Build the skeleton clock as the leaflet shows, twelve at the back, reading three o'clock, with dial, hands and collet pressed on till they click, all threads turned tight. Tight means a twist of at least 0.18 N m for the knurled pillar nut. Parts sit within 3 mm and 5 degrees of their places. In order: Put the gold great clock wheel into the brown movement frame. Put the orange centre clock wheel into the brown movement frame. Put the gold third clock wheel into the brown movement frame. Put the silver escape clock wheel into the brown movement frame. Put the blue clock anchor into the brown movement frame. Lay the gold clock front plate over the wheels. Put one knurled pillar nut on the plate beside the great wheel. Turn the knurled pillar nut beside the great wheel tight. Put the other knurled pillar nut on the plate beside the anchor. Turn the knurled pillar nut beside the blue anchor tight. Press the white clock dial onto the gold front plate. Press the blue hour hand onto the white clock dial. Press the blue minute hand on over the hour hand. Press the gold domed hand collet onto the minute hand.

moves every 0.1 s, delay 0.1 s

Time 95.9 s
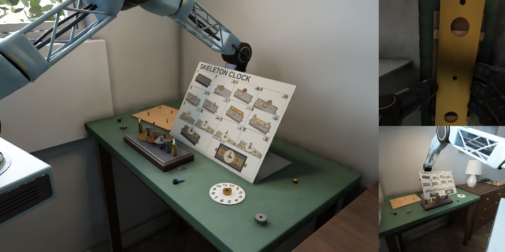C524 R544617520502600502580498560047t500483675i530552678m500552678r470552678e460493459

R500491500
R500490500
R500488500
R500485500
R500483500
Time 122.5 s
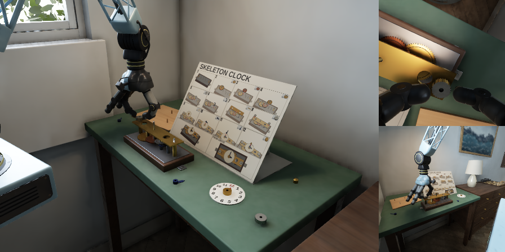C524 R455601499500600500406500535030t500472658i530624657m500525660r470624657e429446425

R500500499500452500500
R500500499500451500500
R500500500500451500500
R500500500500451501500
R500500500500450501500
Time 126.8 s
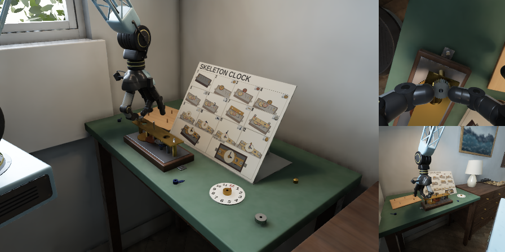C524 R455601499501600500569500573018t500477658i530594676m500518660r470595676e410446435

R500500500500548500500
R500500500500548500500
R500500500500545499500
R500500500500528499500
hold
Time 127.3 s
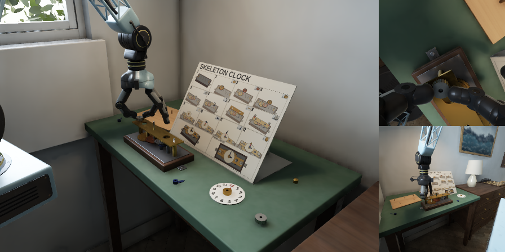C524 R456601498500600500600500496018t500477658i530594676m500518660r470595676e403447439

R500500500500501500500
hold
R500500501500499500500t500506497m500491496
R500500501500497500500t500502499m500497499
R500500501500492500500t500499500m500501500
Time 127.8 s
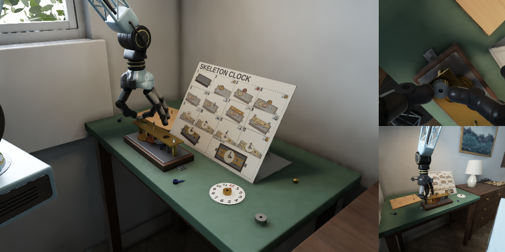C524 R456601498500600500600500494018t500477658i530594676m500518660r470595676e403447439

R500500501500476500500
R500500500500460500500t500498500
R500501499500453500500m500502500
R500501500500453501500t500497500i500509496m500504500r500508496
R500500500500453501500t500496500i500517491m500506500r500519490
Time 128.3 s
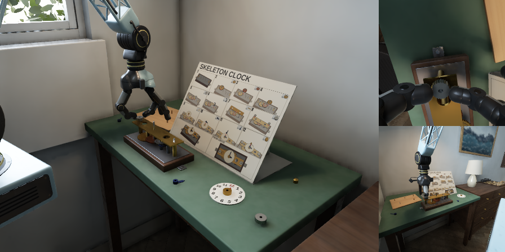C524 R455601499500600500581500559022t500475658i530596676m500521660r470596675e409446436

R500500500500452500500t500497500i500517490m500504500r500520488
R499500500500452500500i500516489r500516489e511499493
R499500500500453500500i500514490r500511491
R500499500500453501500i500510492r500509493
R501499499500453501500i500506495
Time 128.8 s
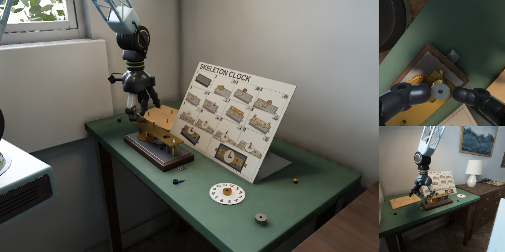C524 R455601499501600500504500600029t500473658i530623659m500525660r470622659e417446431

R500500500500453500500
R499500500500452500500
R500500499500452500500i500505496
R501500499500453501500
R500500500500453501500i500503497r500500499
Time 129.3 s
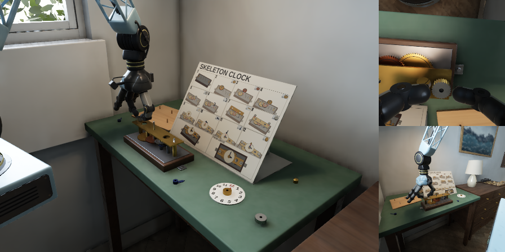C524 R455601499500600500424500565029t500472658i530624658m500525660r470624657e425446427

R500500500500453500500
R500500499500453500500r500502498
R500500499500453500500
R500501499500453501500
R500501499500452501500
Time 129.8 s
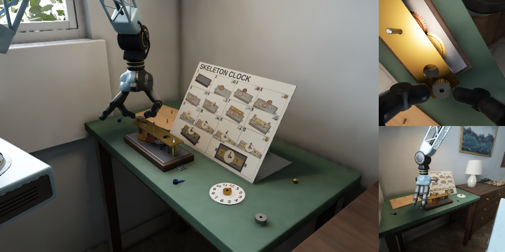C524 R455601498500600500402500482029t500472658i530625657m500525660r470623659e434447422

R500500500500452500500
R500500500500453500500
R500500500500452500500
R501500500500453501500e517505492
R500500500500470501500
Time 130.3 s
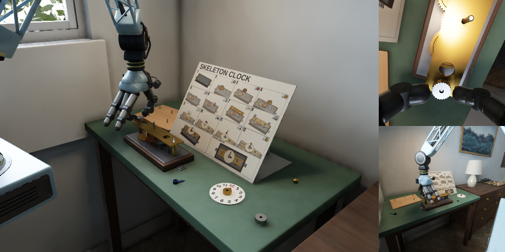C524 R455601498500600500454500411029t500472658i530625657m500525660r470623658e444450417

R499500500500489500500
hold
hold
Rt500502500m500498500r500502498
Rt500505500m500495500
Rt500505500m500495500
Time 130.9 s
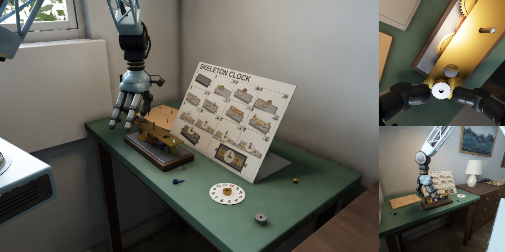C524 R455601498500600500463500407027t500473658i530625657m500524660r470623659e445450417

Rt500504500m500495500r500502498
Rt500503500m500495500
Rt500499500m500499500
Rt500501499i500498501m500496498r500502498
Rt500501498i500494505m500495497r500499500
R500500500500502500500t500503498i500494505m500494497r500498501
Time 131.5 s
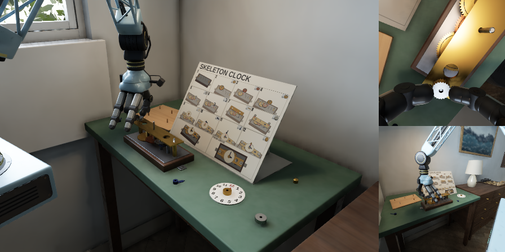C524 R455601498500600500463500407019t500477658i530622659m500519660r470620661e444450417

R500500500500518500500r500499501
R500500501500537500500t500503499i500494504r500501499
R500500501500547500500i500494505m500494498r500502499
R500500501500548499500t500504499i500494504m500493498r500499501
R500500501500548499500t500504498i500494504m500492497r500497502
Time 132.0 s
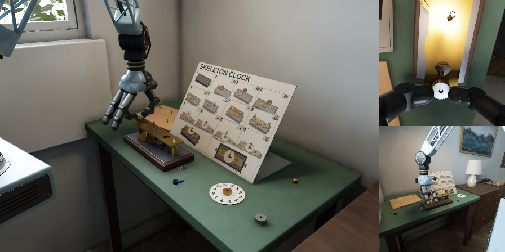C524 R455601498500600500415500448018t500477658i530613666m500519660r470618663e438448420

R500501501500548500500t500504498i500493505r500496503
R501501501500548500500t500505497i500494504m500491496r500497502
R501501501500548499500i500493504m500490496r500495504
R501501501500549499500t500506497i500494503m500489495r500494504
R501501501500549500500i500494503m500488495
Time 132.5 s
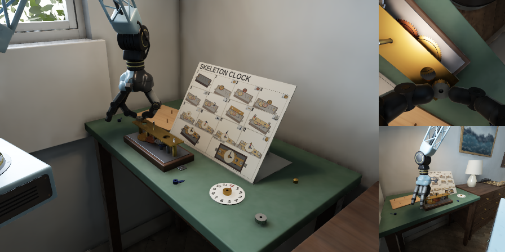C524 R455601498500600500406500535018t500477658i530603672m500519660r470611668e429446425

R501500501500548500500i500494503
R502500501500548499500i500494503r500496503
R502501500500548499500r500494503
R502501500500548500500t500507496i500497502r500496502
R502501500500548500500
